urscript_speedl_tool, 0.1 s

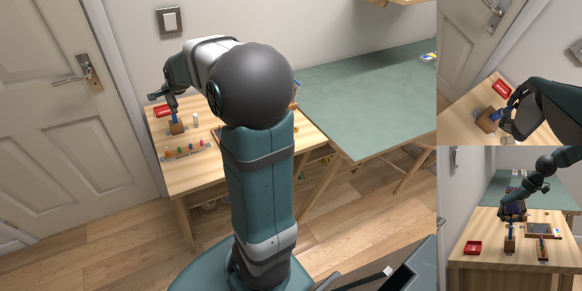R -164 494 606, 0 100 0, -42 0 91, 1, tips 19 35 106, 19 58 108, 7 44 72. Camera 1424, 0 75 66, 100 0 0

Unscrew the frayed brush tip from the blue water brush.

speedl(in_tool([0.000, 0.000, 0.000, 0.00, 0.00, 0.00]), a=5)
rq_move(255)
set_thumb([0.000, 0.000, 0.000])
set_index([0.000, 0.000, 0.000])
set_middle([0.000, 0.000, 0.000])
